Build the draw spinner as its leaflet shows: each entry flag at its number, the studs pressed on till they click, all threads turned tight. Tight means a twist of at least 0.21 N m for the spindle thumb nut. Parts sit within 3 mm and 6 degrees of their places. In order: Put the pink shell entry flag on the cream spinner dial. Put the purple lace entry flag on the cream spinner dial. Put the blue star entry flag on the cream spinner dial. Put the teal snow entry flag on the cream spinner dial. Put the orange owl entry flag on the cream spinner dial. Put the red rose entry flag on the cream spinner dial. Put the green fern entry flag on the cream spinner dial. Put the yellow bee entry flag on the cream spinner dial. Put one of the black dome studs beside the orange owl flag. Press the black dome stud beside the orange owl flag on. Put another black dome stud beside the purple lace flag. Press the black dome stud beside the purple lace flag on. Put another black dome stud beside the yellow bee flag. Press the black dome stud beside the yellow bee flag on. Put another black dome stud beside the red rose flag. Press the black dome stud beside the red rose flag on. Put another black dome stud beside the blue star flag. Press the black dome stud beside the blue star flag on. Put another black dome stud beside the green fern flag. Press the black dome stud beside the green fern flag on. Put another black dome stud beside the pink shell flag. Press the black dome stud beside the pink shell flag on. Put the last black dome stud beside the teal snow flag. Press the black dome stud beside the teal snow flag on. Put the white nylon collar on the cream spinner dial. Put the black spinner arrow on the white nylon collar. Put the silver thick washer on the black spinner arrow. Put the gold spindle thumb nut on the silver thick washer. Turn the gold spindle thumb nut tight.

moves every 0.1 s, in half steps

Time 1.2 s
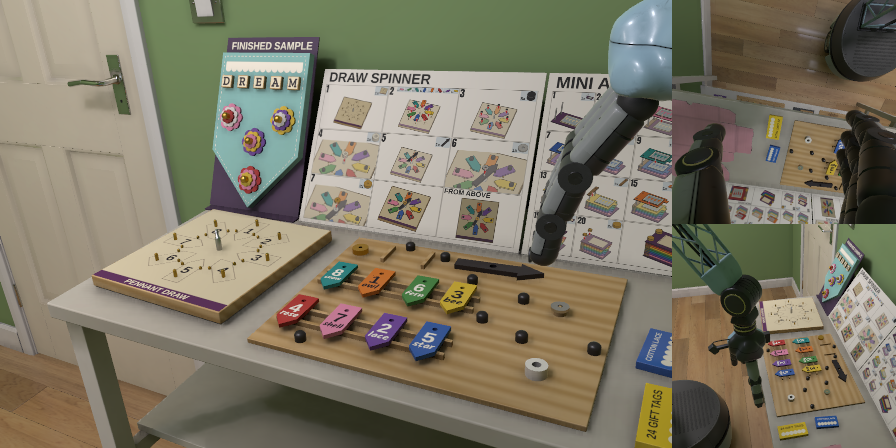C524 R560555361500600500406500534152t500408676i530590678m500590678r470590678e491400322

hold
Ri500503499r500503499
Ri500513494r500513494
Ri500520490r500520490
Ri500528483r500528483
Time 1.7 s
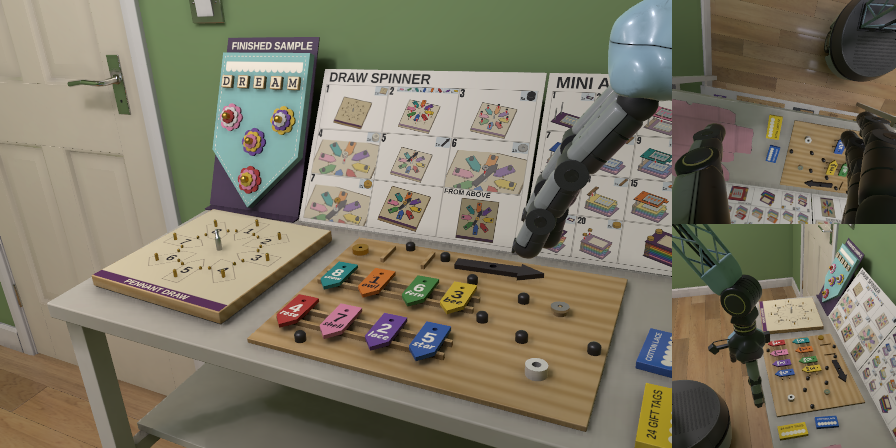C524 R560555361500600500406500534152t500408676i530606671m500590678r470606671e491400322

Ri500521485r500521485
Ri500511491r500511491
Ri500505496r500505496
hold
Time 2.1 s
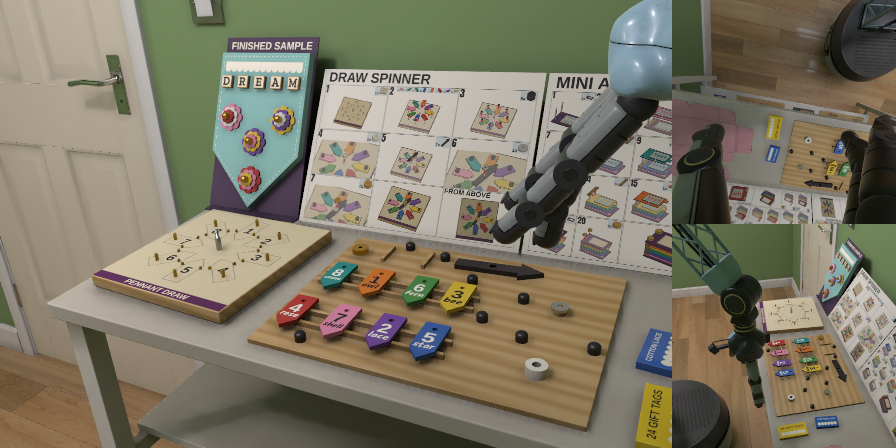C524 R560555361500600500406500534152t500407676i530619662m500590678r470619662e491400322

Ri500507494r500507494
R496500505500492500500t500504500m500497500
R493500510500478500500t500507500m500493500
R484500522500454500500t500510500m500490500
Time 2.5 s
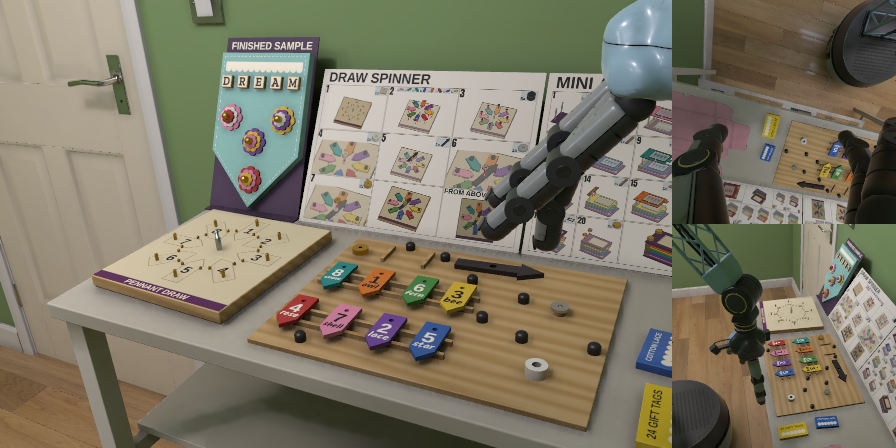C524 R559555362500600500404500527152t500411676i530624657m500586679r470624657e491401322

R476500534500430500500t500510499m500490499
R469502543500410500500t500510499m500490499
R465504550499398502500t500508500m500490500
R464504552499392502500t500507500m500490500
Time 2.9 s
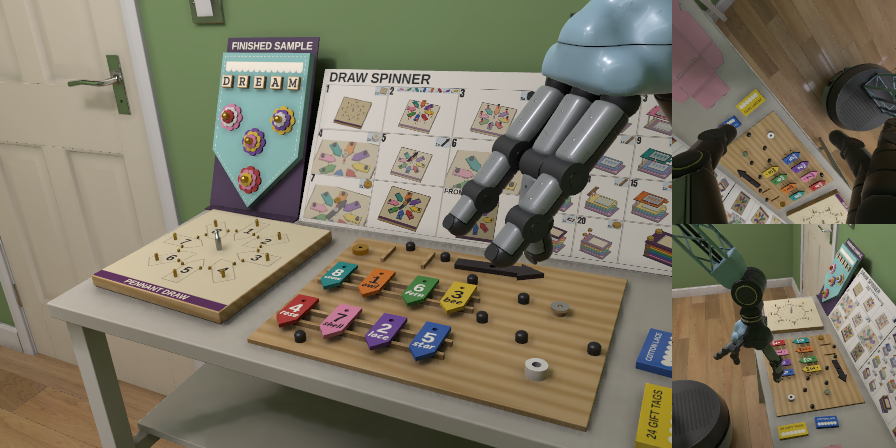C524 R552555372499600499411499455124t500424676i530625657m500571678r470625657e491403319

R464502554500392500500t500506500m500489500
R464502552500392500500t500507500m500489500
R464502552500394500500t500507500m500489500
R467502550500396500500t500508499m500489500
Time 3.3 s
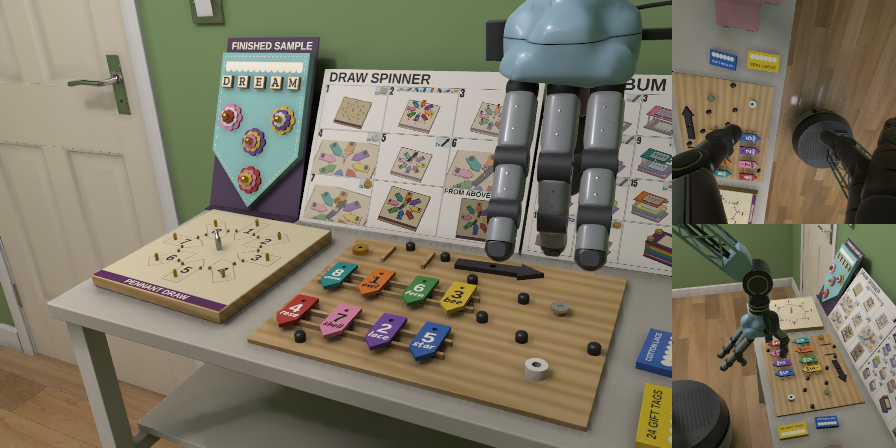C524 R545556383500600499472499404103t500431676i530625657m500558678r470625657e492407317

R465502550499396502500t500508500m500489500
R465504550499396502500t500509500m500488500
R466502548500398500500t500509500m500488500
R466502548500400500500t500509500m500488500
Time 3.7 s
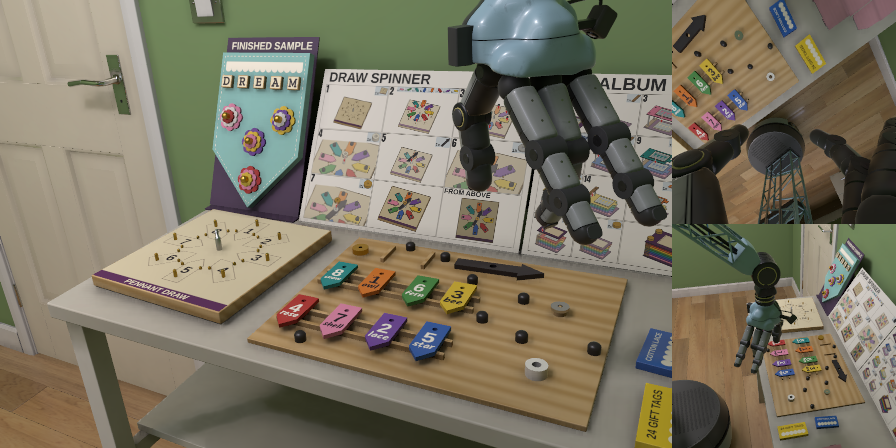C524 R537556394501600499548498412080t500441676i530625657m500544678r470625657e494411316

R466502548500402500500t500509500m500488500
R468502548500402500500t500509500m500489500
R468502548500402500500t500510500m500495500
R466504546499402502500t500511500m500496500
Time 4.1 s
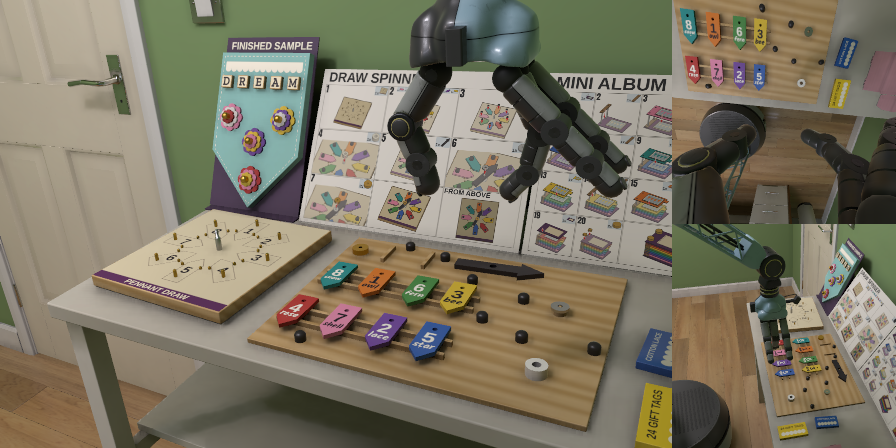C524 R530557404502600499595498468059t500451676i530625657m500533678r470625657e496415318

R468502547499404502500t500511500
R468502547500404500500t500512500
R469502545500404500500t500501500m500498500
R469502545500406500500t500512497i500498502m500481494r500498502e511526510
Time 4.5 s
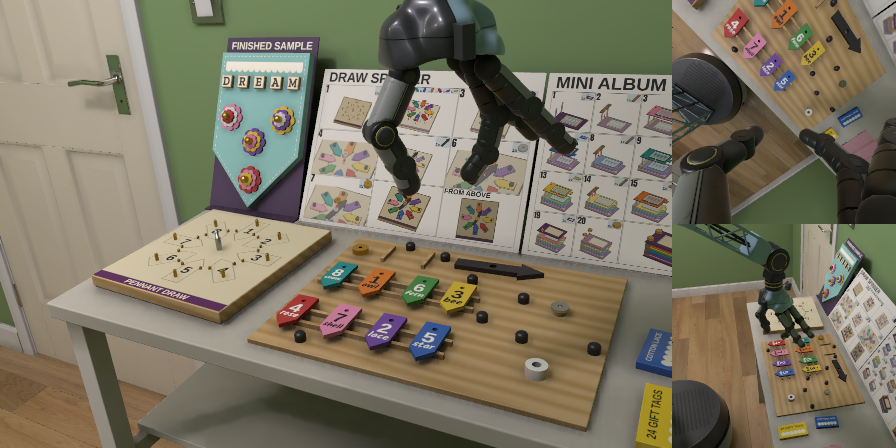C524 R523557414502600500592498539046t500461676i530625657m500530678r470625657e499419321

R469500545502408501500t500502500i500499500m500499500r500499500
R469502543500408500500t500505500m500504501
R471502543500408500500i500502498r500502498
R469502545500410500500i500503497r500503497
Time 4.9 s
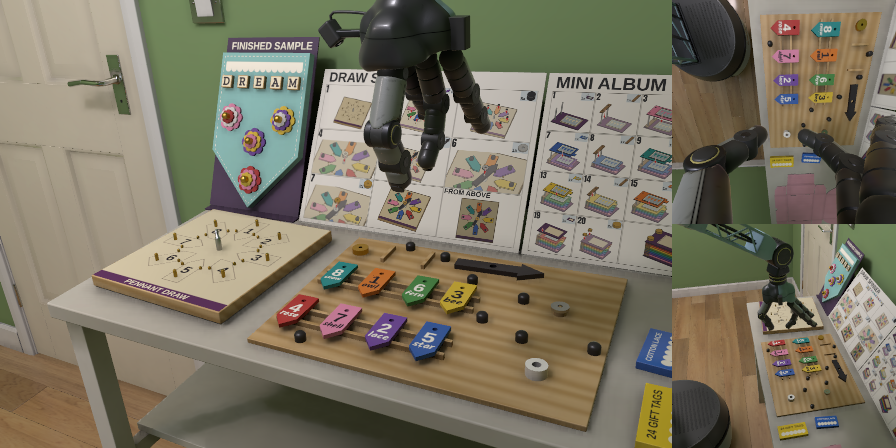C524 R516557423501600502546498589041t500466676i530621661m500530678r470621661e501424325

R476502534500430500500i500503497r500503497
R488500519500460500500i500505496r500505496e504514506
R493500508500480500500i500505496r500505496
R494500504500486500500
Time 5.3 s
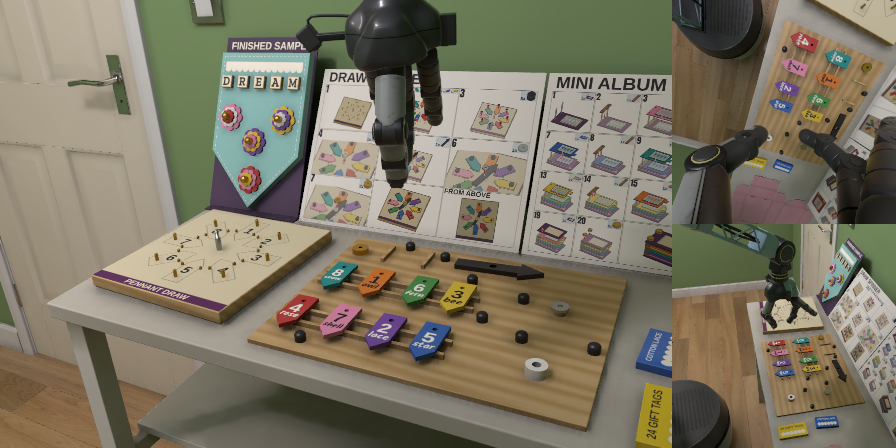C524 R513558427501600502518498598041t500466676i530623659m500530678r470623659e502427328

R494500506499488502500e503510497
R494502506499490502500e509552473
R497502503500494500500e511594453
R503500499e506586454
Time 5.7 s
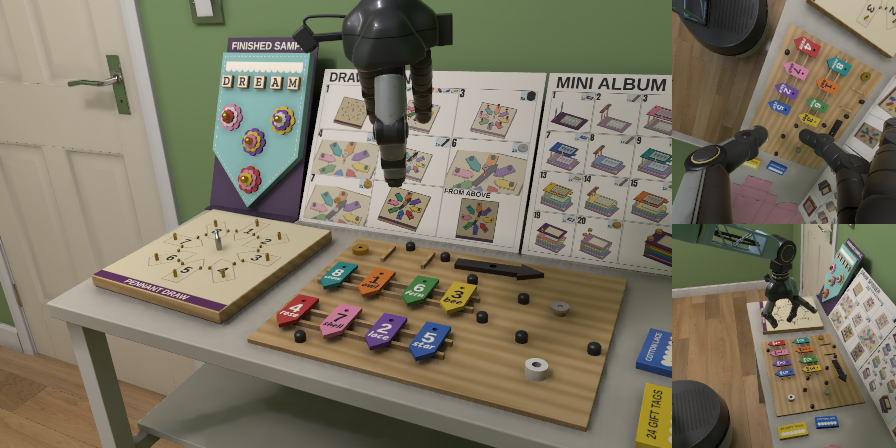C524 R513558428500600502511498599041t500466676i530625657m500530678r470625657e504437323

hold
hold
hold
hold
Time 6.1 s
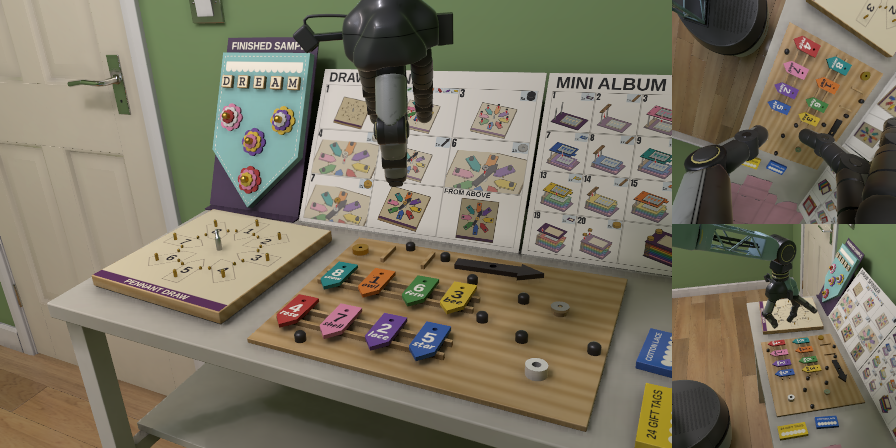C524 R513558428500600502511498599041t500466676i530625657m500530678r470625657e504442320

hold
hold
hold
hold
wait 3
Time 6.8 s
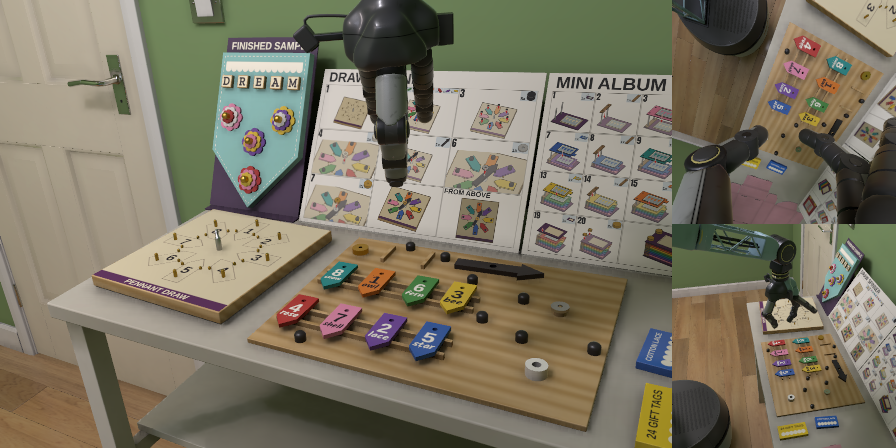C524 R513558428500600502511498599041t500466676i530625657m500530678r470625657e504442320

R499500502500498500500
R501504503501498498500
R504506506502498494500e500490506
R506508508502496492500e500482513
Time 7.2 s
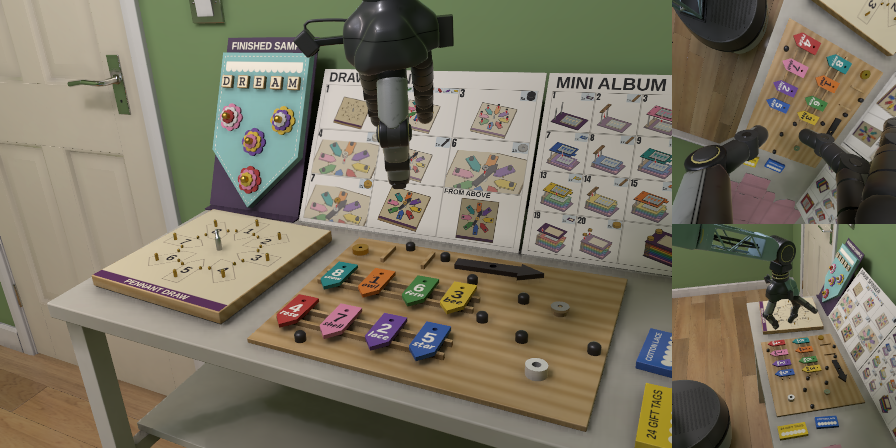C524 R514559429503600503510497599041t500466676i530625657m500530678r470625657e504442321

R507508511501496492500e501478521
R508510513501496490500e501480521
R513510513502494488500e500474525
R512512514504492487500e499468529
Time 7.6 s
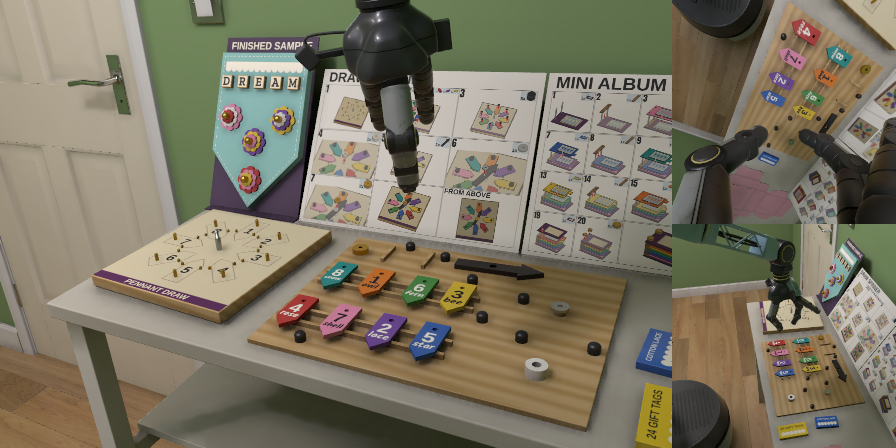C524 R516561432510599504505495600041t500466676i530625657m500530678r470625657e504437326

R512512516505490485500e498464533
R513510519505488485500e497462535
R512508521505486485500e495458541
R512506523506484483500e494456544
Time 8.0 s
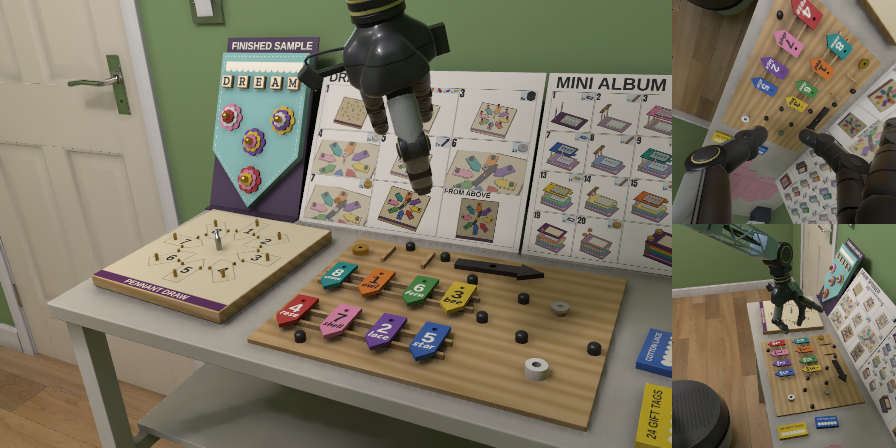C524 R519563436521597509495491600041t500466676i530625657m500530678r470625657e504429334

R508506521507482483500e492454546
R506502521507482485500e489450547
R506500521506480487500e487448548
R501498521508476488500e482446549
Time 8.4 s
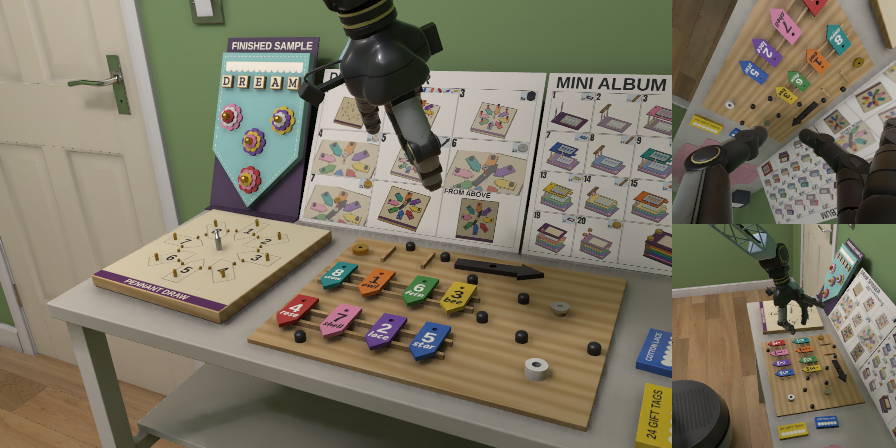C524 R521564441529594518479488597041t500466676i530625657m500531678r470625657e501418345

R498496520507474490500e480444550
R493492515505474491500e477446551
R491488516506474494500e472442554
R486488518506472496500e469442557
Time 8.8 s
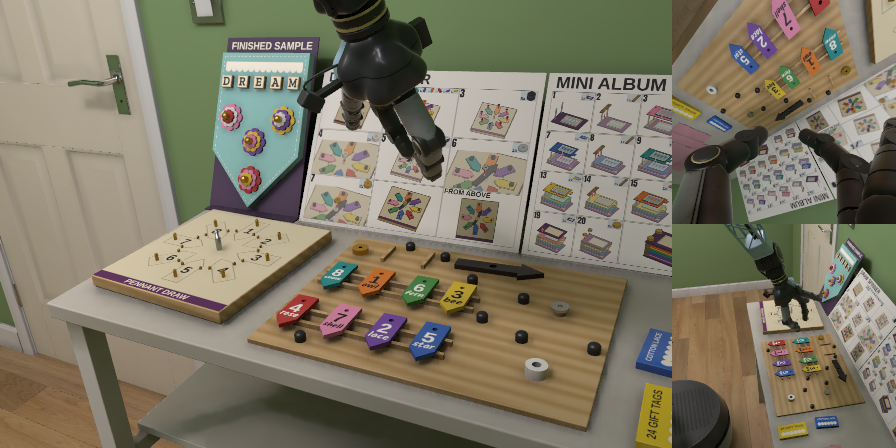C524 R519562445530591529460485590041t500466676i530625657m500531678r470625657e496406356

R480486523504470499500e466444560
R476490530506470502500e468456561
R474492534505472504500e470466560
R473494533503474505500e473472557
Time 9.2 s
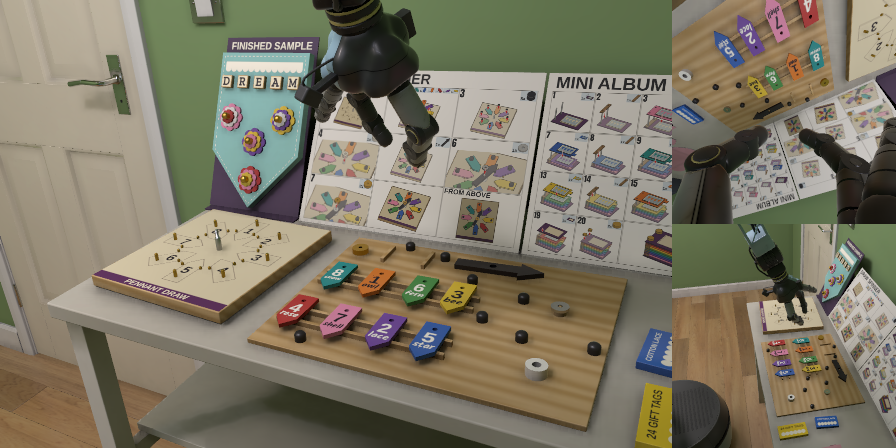C524 R513560451521590538441481579041t500466676i530625657m500531678r470625657e490397368

R469498530500476506500e476478555
R469500526498476508500e477482553
R470502520495476509500e477486551
R472502514493478508500
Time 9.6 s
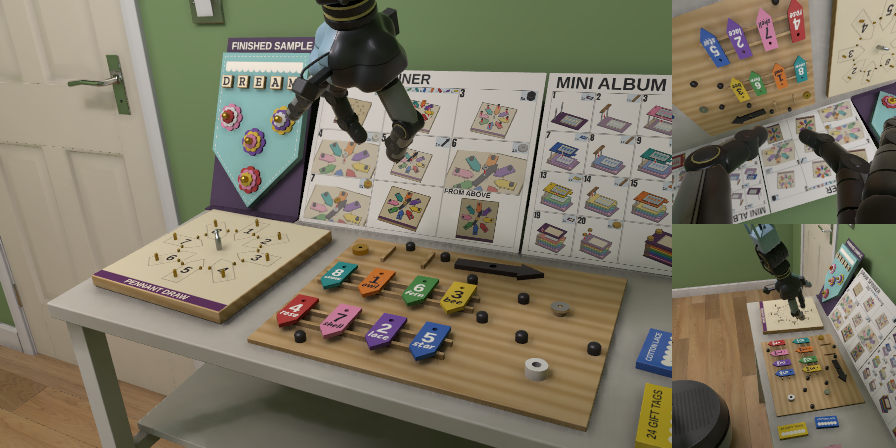C524 R506561456509592538429479567041t500466676i530625657m500531678r470625657e485393379

R473502506491480508500e475486546
R475502498487482506500e475488545
R480502491486482506500e476488543
R483502488484484505500e473488544
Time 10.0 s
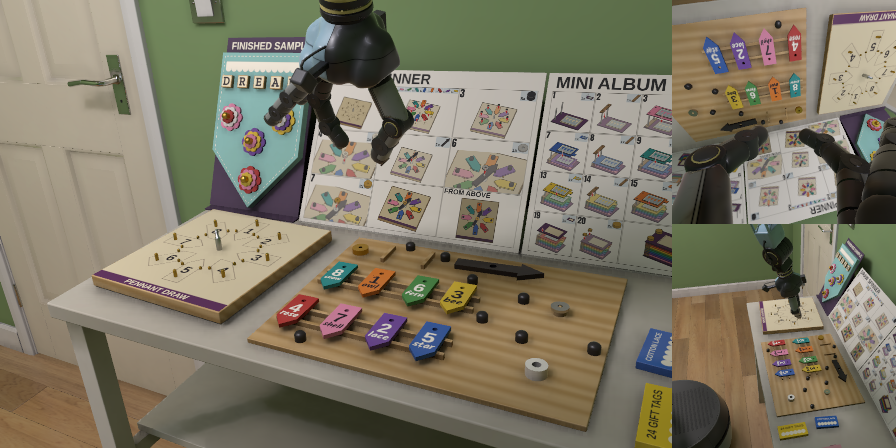C524 R501561455500595531421481559041t500466676i530625657m500531678r470625657e480391388

R488500486482486505500e474488540
R491498482482486503500e476490536
R494496479483488501500e476490534
R497496478483490501500e478492531
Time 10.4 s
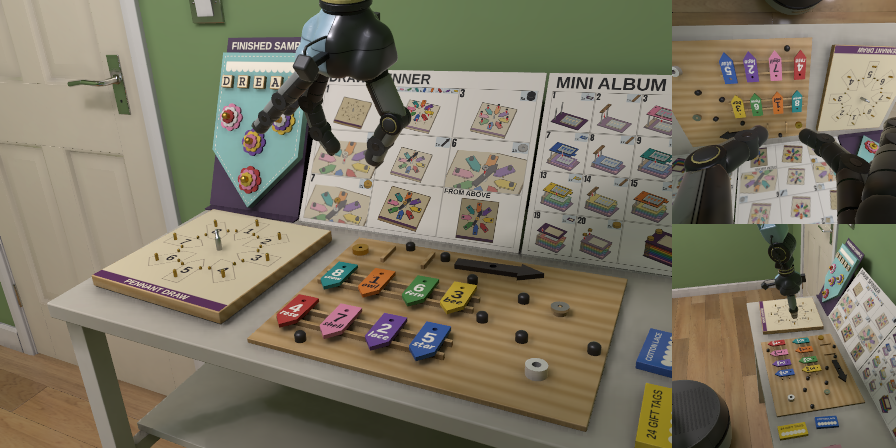C524 R500561451496598518416487553041t500466676i530625657m500531678r470625657e475388395

R502496480483492501500e478492529
R504494482484494499500e481494527
R506494483486494498500e483494522
R503494484488494498500e484494518
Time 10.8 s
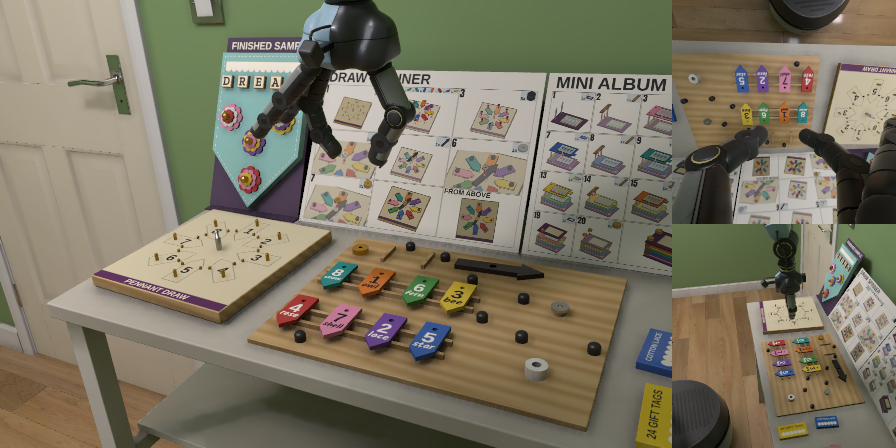C524 R501560446496600508413493549041t500466676i530625657m500531678r470625657e471387399

R505494485488496498500e486496517
R503494490490498497500e489496513
R502498492494498498500e493498510
R502498494496498499500e496500507
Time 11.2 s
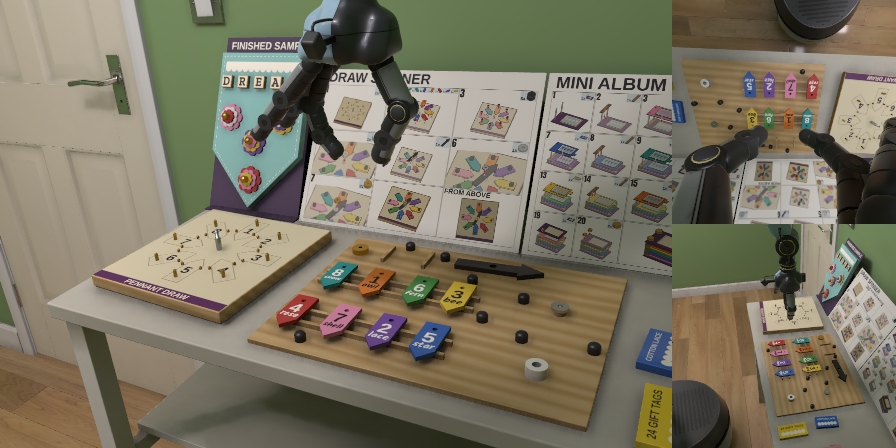C524 R501559444498600502412497548041t500466676i530625657m500531678r470625657e469386402

Re496500505
hold
R500500500
hold
hold
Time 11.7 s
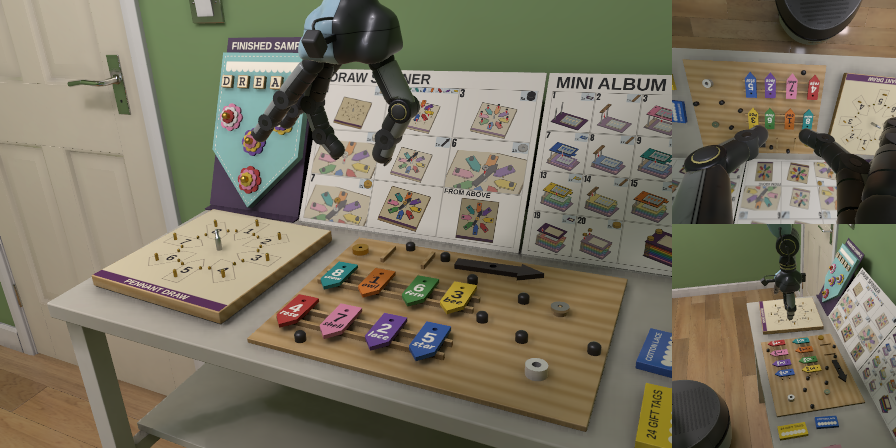C524 R502559444498600501412498547041t500466676i530625657m500531678r470625657e469386402

R497508501
R496520501
R493544502
R491568503
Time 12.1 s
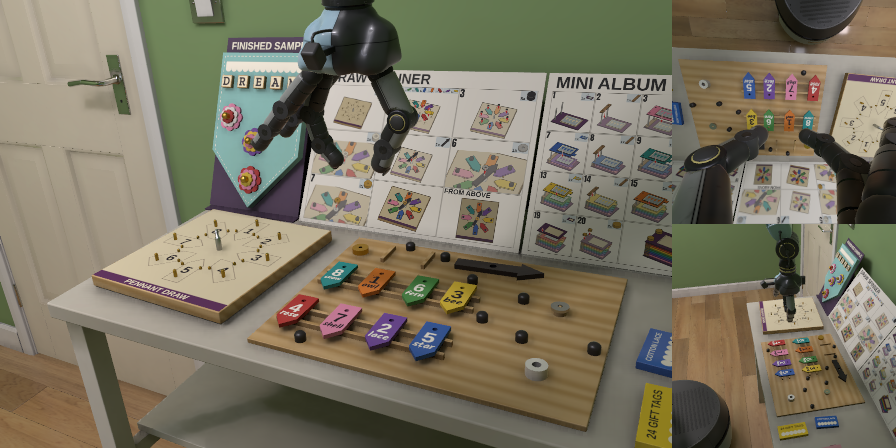C524 R501563444498600501412497548041t500466676i530625657m500531678r470625657e470390404

R488592505
R484610503
R482618503500498500500
R482620503
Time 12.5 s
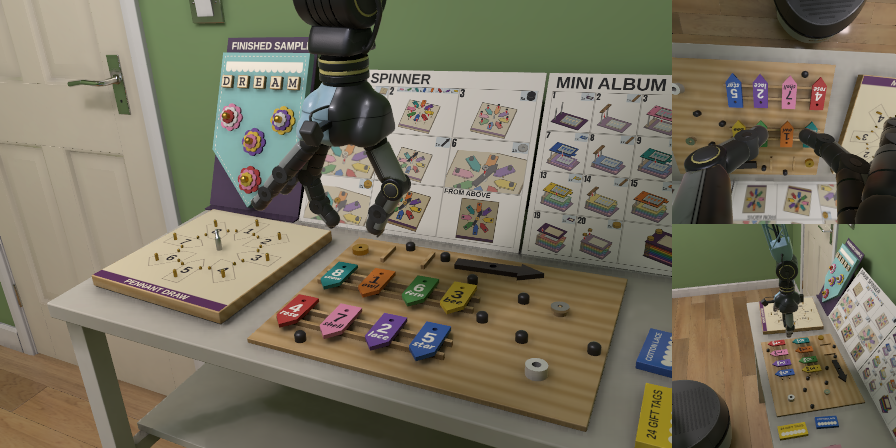C524 R498586445497600501412497547041t500466676i530625657m500531678r470625657e476407413

R482612503
R484596503
R489572503
R494548500
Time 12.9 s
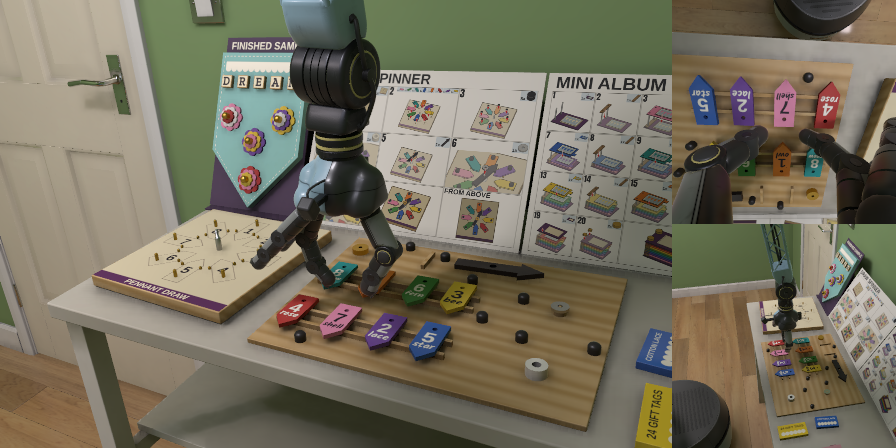C524 R494607445497600501412497547041t500466676i530625657m500531678r470625657e479426420

R496524501
hold
hold
hold
